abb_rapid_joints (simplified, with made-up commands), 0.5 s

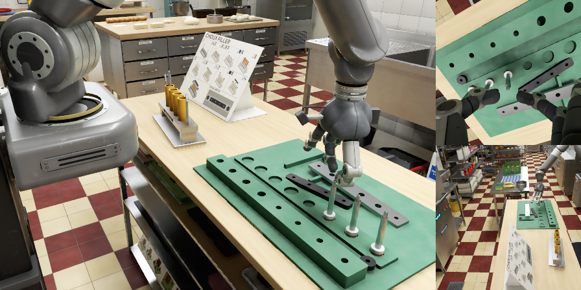R joints 38 39 22 107 -34 44 -76, 552 -182 968, 0 0 -100, 46 89 0, 28, tips 0 -27 158, 30 122 159, 0 24 160, -30 125 156. Torso joints 869. Base. Camera -19 -650 1375, 46 78 -44, 86 -51 0
MoveAbsJ [37.9,39.0,21.9,107.4,-34.0,44.2,-76.4], v10, fine, tool0;
g_MoveTo 27.6;
Set_thumb [0.0,-26.7,157.8];
Set_index [30.3,122.3,159.1];
Set_middle [0.0,24.2,159.8];
Set_ring [-30.3,125.2,156.4];
Set_torso [869.2];
Set_base [0.0,0.0,0.0];

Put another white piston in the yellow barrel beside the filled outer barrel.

MoveAbsJ [36.5,42.3,20.3,107.5,-34.6,40.1,-73.6], v80, fine, tool0;
g_MoveTo 27.8;
Set_thumb [0.0,-27.0,157.8];
Set_index [30.3,125.2,156.3];
Set_middle [0.0,24.3,159.7];
Set_ring [-30.3,124.3,156.4];
